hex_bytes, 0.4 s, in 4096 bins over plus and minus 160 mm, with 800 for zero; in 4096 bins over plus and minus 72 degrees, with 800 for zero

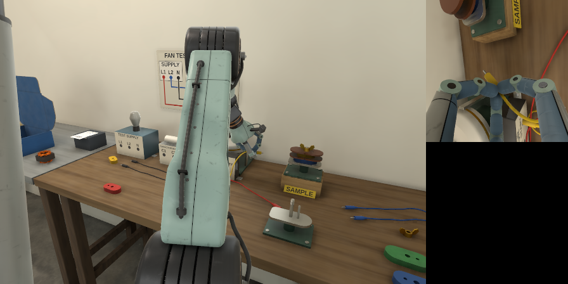R 160 355 872, 52 82 24, -76 57 -32, 2, tips 0 -7 129, 10 4 132, -9 4 132. Base. Camera 489, 0 34 94, 100 -1 0

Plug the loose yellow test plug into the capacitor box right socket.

6B2ABC3FA82677073AFFF8008107F9800800800800800800800800800
